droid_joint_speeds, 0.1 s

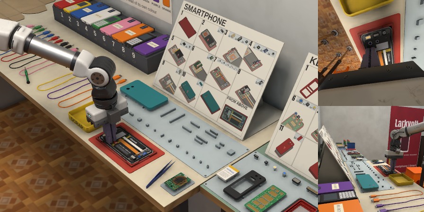R joints -49 104 107 119 86 68 41, 666 -52 25, 2 0 -100, 95 -32 2, 3. Torso joints 618. Camera -232 -897 949, 67 49 -56, 57 -82 -5

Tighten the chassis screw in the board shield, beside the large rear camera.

[-0.08, -0.06, -0.04, 0.02, 0.00, 0.01, 2.11, 0.95, 0.000]
